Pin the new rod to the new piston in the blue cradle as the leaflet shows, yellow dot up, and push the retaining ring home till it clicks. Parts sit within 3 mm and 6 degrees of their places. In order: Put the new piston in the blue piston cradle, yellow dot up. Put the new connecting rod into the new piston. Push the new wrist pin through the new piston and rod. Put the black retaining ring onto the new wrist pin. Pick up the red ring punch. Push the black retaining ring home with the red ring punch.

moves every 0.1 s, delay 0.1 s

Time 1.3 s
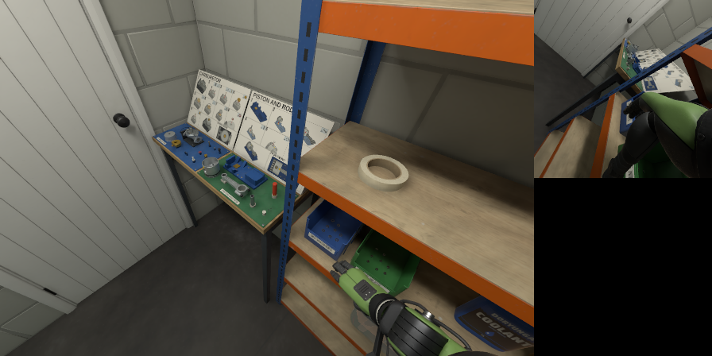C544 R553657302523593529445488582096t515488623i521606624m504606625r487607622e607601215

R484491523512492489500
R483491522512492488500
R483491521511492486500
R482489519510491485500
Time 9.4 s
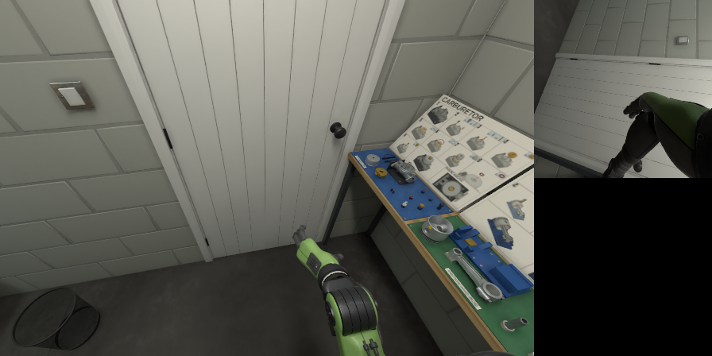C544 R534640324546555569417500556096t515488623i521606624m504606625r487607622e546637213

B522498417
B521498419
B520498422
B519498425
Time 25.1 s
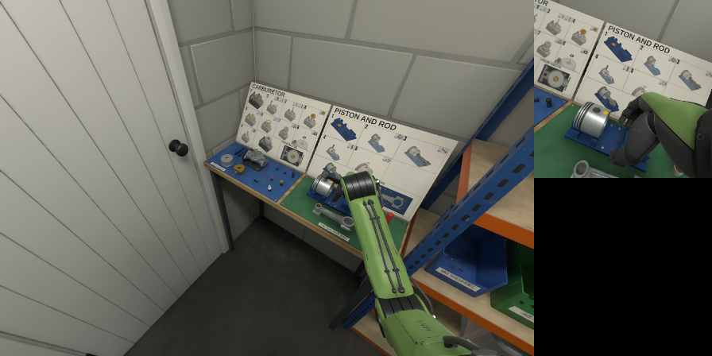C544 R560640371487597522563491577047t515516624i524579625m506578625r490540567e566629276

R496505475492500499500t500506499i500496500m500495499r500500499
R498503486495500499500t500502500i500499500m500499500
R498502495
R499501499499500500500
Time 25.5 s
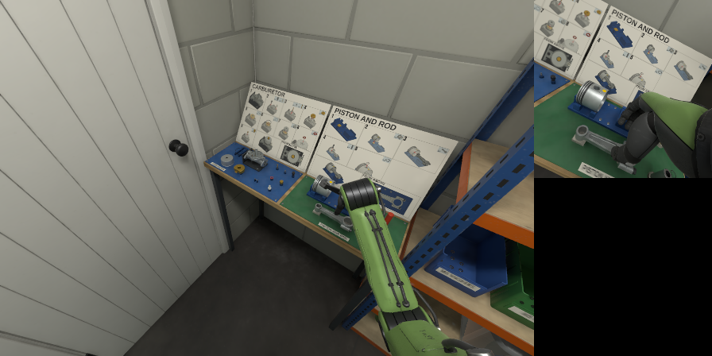C544 R559642360489599511563498578039t515520624i524575625m506574625r490540566e567631272

hold
hold
R500504501500499500500t500501500i500499500m500499500
R500509502499498500500t500504500i500496500m500496500
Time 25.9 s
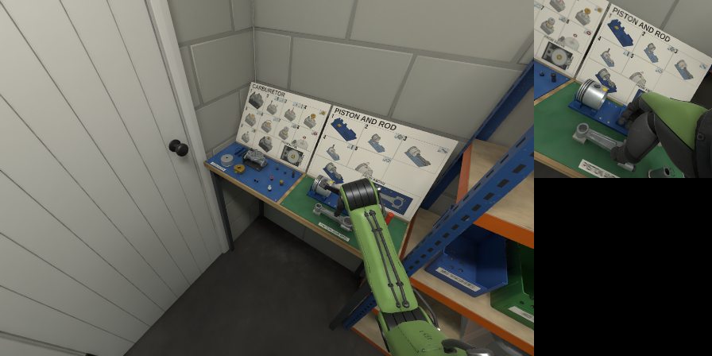C544 R559643360489599510563499578041t515519625i524575625m506575625r490540566e567631272

R500516502499498500500i500498500m500498500
R500520501499498500500t500510498i500495499m500495499r500500498
R500521500499498500500t500503500i500498500m500498500r500500501
R500520500t500507498i500495499m500496499r500500499
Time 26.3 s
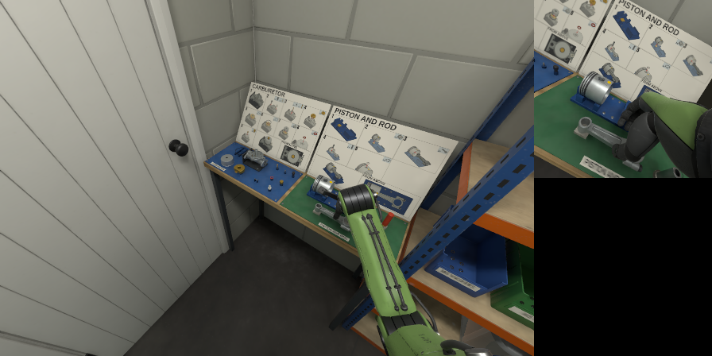C544 R559650360489599508560500580030t515526624i524571625m506571625r490540565e566632270

R499515500500499501500t500502501i500497501m500496501r500500501
R499510500i500496500
R500505500t500496501i500496501m500496501r500500501
Ri500495500m500500499
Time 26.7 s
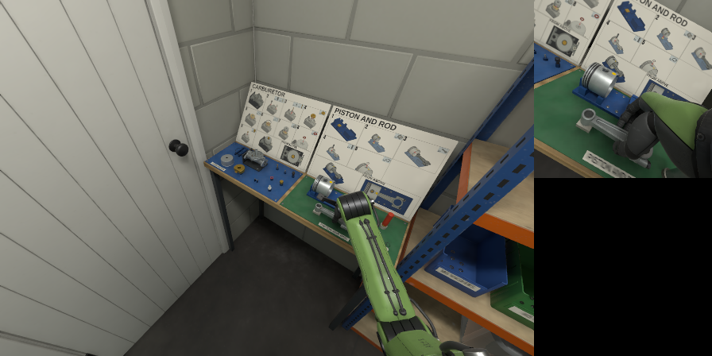C544 R559656360489599508559500580024t515528625i524567625m506567626r490540566e566633268

Ri500495500
Ri500493500m500501500
Rt500506499i500497499m500497500
Rt501514497i499495498m500493499r500500498
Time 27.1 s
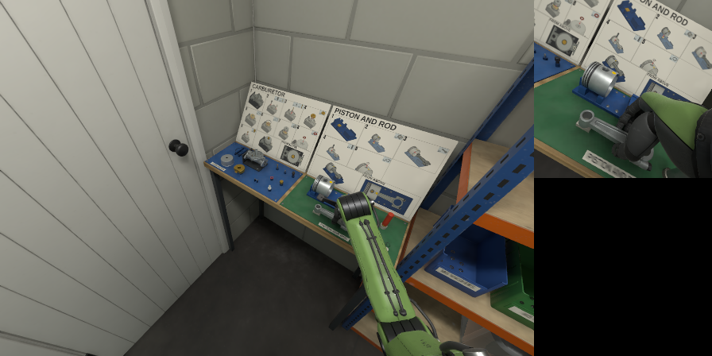C544 R559656360488599508560500580025t515524625i524561626m506567625r490540566e566633268

Rt502522494i498493496m500490496r500500497
Ri498490496
Rt502519494i498488496m500491496r500500497
Rr500500497
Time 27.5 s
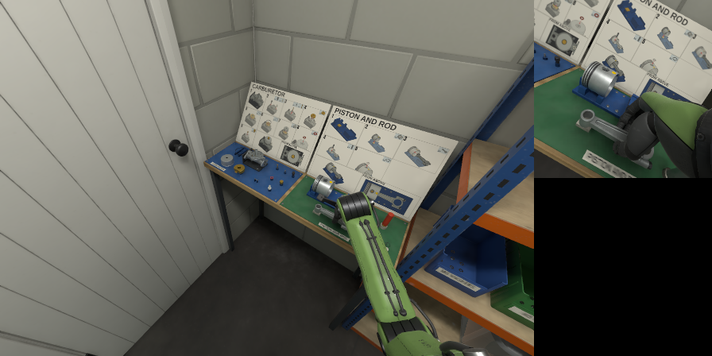C544 R559656360488599508560500580019t515528624i523562625m506564624r490540563e566633268

Rm499492497
Rr500500497
hold
R499498500i499489496r500501497
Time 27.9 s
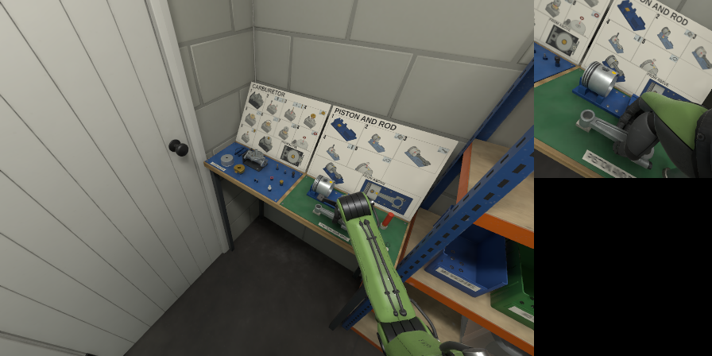C544 R559656360488599508560500580019t515528624i523562625m506564624r490540559e566633268

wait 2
Rr500501499
hold
R500498500
R500491500r500501499e500491500
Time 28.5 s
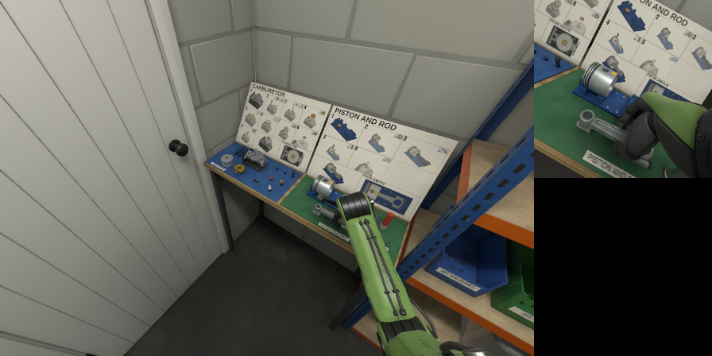C544 R559655360488599508560500580019t515528624i524561625m506564625r490542557e566633268

R500482500e500482500
R500475500e500477500
R500473499e500477501
R500473500e500477501
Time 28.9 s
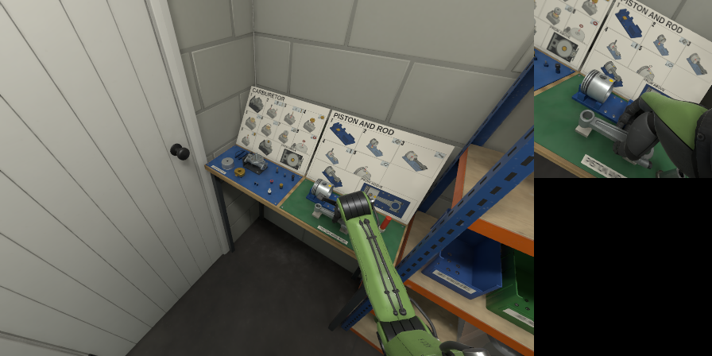C544 R559655360488599508560500580019t515528624i524561625m506564625r490543556e566633268

R500478500e500478500
R500486500e500481498
R500494499
hold
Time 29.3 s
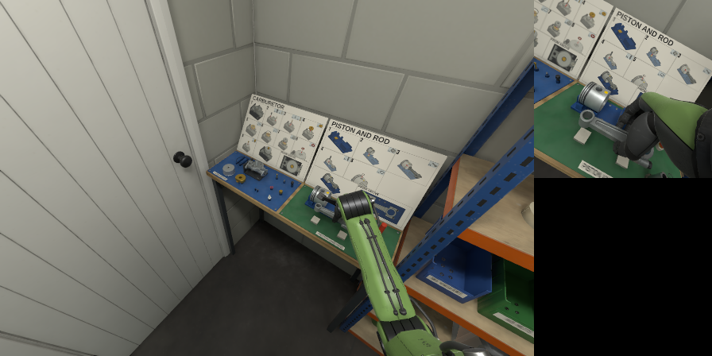C544 R559655360489599508560500580019t515528624i524561625m506564625r490543556e566633268

hold
hold
hold
R503499503500500499500
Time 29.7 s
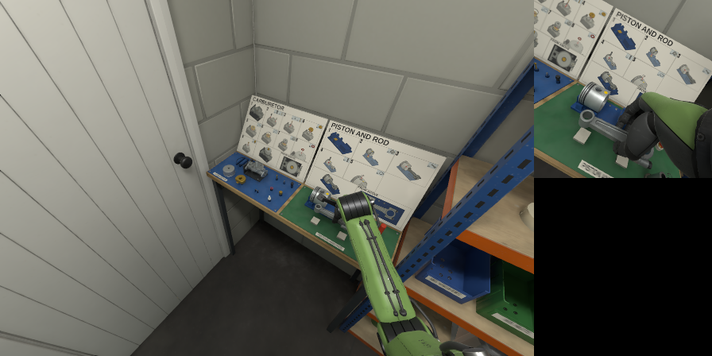C544 R559656360488599508560500580019t515528624i524561625m506564625r490543556e566633268

R508500508499500498500
R515501514498501497500
R522501518498501496500
R526500520497501495500
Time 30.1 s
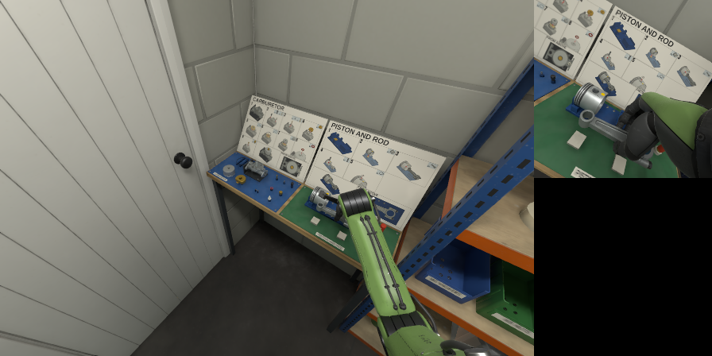C544 R562656363491599507560500580019t515528624i524561625m506564625r490543556e566631271

R527500520497501495500
R523502517498501496500
R519506513499500497500
R511510509499500499500
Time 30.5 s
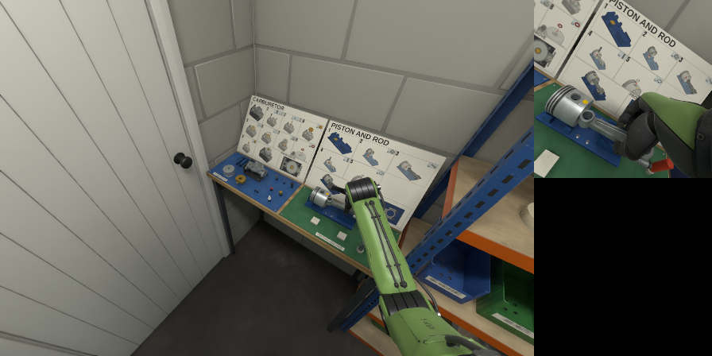C544 R573657372497600502561500579019t515528624i524561625m506564625r490543556e568627279

R505512507
R501511504
R500507502500499500500
R500503501
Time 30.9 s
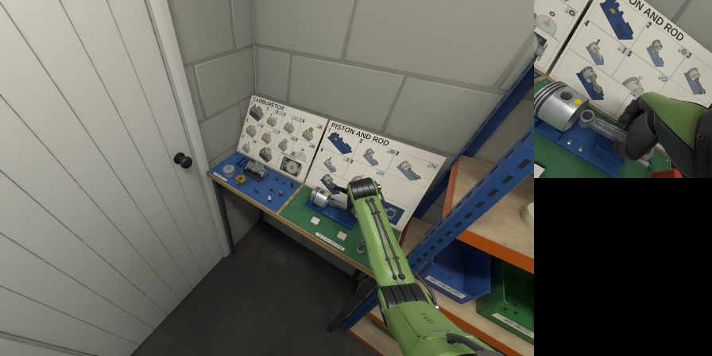C544 R576662375497600501561501580019t515528624i524561625m506564625r490543556e568626281

hold
hold
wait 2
R501499499500501500500 B500500501
R502499499 B500500504
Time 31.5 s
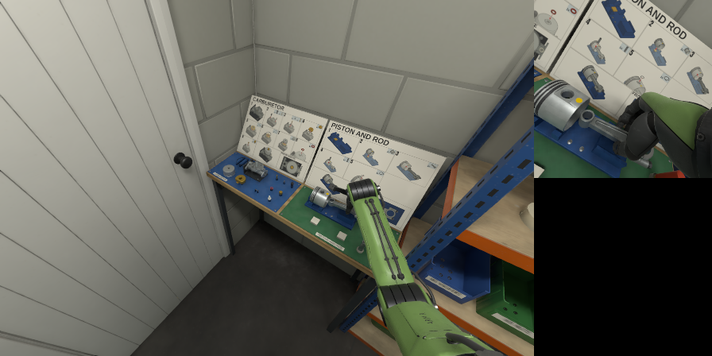C544 R576663375498600501560500580019t515528624i524561625m506564625r490543556e568626281

R502500499 B500500507
B500500507
hold
R502499498500501500500
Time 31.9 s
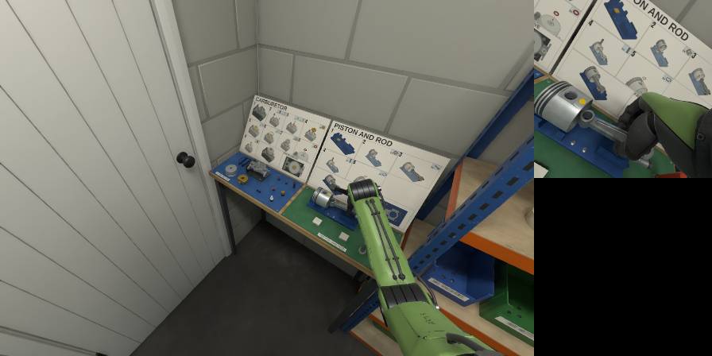C544 R577663375498600501561500579019t515528624i524561625m506564625r490543556e568626281

R504499497
R504499498500501500500
R502500499
R500500499500500500500
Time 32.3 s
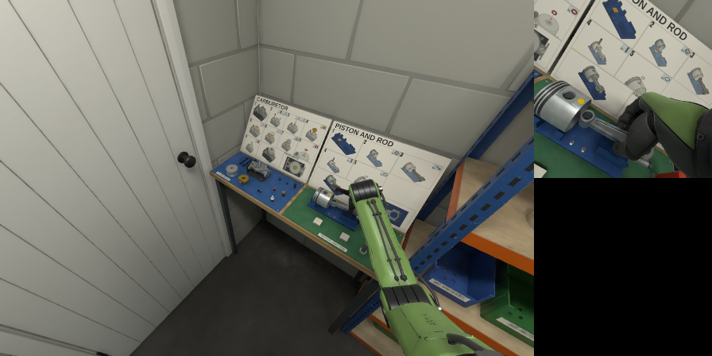C544 R578663374498600501562500579019t515528624i524561625m506564625r490543556e569626280

hold
R500499500
hold
hold
R498500501501500501500
